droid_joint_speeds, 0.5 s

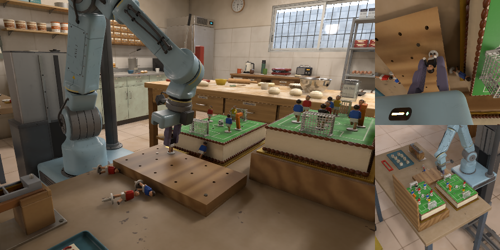R joints 12 16 28 118 -25 67 1, 421 83 68, -18 -1 -98, -2 100 0, 21. Torso joints 436. Base. Camera 864 -382 286, -62 73 -27, 76 65 1

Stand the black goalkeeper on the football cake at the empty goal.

[0.02, -0.08, 0.01, -0.09, -0.02, 0.19, -0.11, 0.82, 0.000, 0.000, 0.000, 0.000]
